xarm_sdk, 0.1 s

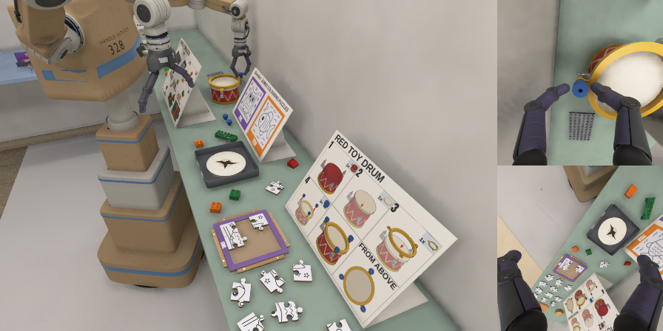R 343 -289 346, 0 0 -100, 48 88 0, 126, tips 0 -94 132, 0 94 134. L 445 452 117, 0 0 -100, -76 -66 0, 33, tips 0 25 146, 0 -24 147. Base. Camera 673 -1088 765, -10 77 -63, 99 11 -2
right.set_servo_cartesian([342.7, -289.1, 346.0, -179.8, 0.0, 151.2])
right.set_gripper_position(850)
right.move_thumb(0.0, -94.3, 132.2)
right.move_index(0.0, 93.8, 133.6)
left.set_servo_cartesian([444.6, 452.2, 116.5, 179.7, 0.1, -49.0])
left.set_gripper_position(220)
left.move_thumb(0.0, 24.9, 146.2)
left.move_index(0.0, -24.3, 146.7)
base.move(0.0, 0.0, 0.0)

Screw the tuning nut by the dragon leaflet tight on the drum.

right.move_index(0.0, 94.5, 133.2)
left.set_servo_cartesian([443.9, 452.4, 117.1, 179.9, 0.0, -49.4])
left.set_gripper_position(152)
left.move_thumb(0.0, 20.0, 146.2)
left.move_index(0.0, -19.4, 146.7)
base.move(0.0, -0.1, 0.0)
